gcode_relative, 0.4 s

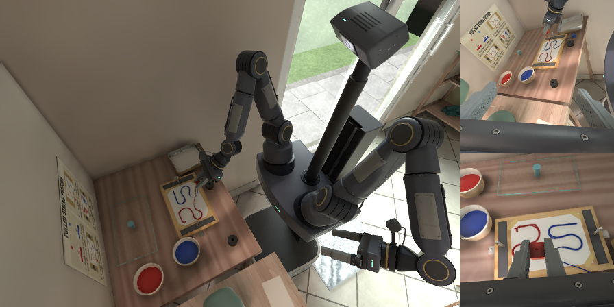R 469 -141 1024, 68 0 -74, -1 -100 0, 19. L 214 315 1213, 56 -71 -44, -80 -32 -51, 110. Base. Camera 585 414 1891, -27 -58 -77, -91 41 2

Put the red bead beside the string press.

T1 G91 G1 X-22.0 Y22.0 Z-46.5 A0.0 B0.8 C-1.3 S0.0
